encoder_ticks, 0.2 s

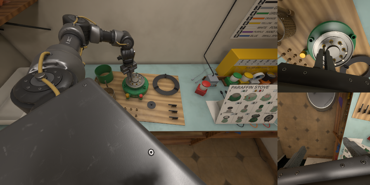R joints 133 43 -113 139 -72 26 -148, 375 -274 444, 0 0 -100, 48 88 0, 110. L joints 81 62 -105 91 -67 -5 19, 468 491 162, 0 0 -100, 99 -17 0, 6. Torso joints 897. Base. Head 43 56. Camera 102 49 781, 41 39 -83, 69 -73 0
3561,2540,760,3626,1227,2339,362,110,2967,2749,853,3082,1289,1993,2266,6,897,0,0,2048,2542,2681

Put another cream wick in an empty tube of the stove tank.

3560,2540,760,3626,1227,2339,362,110,2960,2747,852,3076,1297,1992,2263,0,897,0,0,2048,2542,2681
